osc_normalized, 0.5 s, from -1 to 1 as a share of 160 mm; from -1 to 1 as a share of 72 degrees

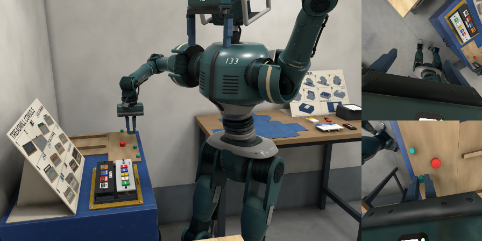R 217 -400 967, 1 0 -100, 82 -58 1, 14. L 378 172 1386, 0 0 -100, 0 -100 0, 110. Base. Camera 1129 798 1472, -68 -67 -30, -70 72 -2

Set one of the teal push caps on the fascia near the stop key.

[0.493, 0.494, 0.060, 0.000, 0.000, 0.000, 1.00, 0.000, 0.000, 0.000, 0.000, 0.000, 0.000, -1.00, 0.000, 0.000, 0.000]
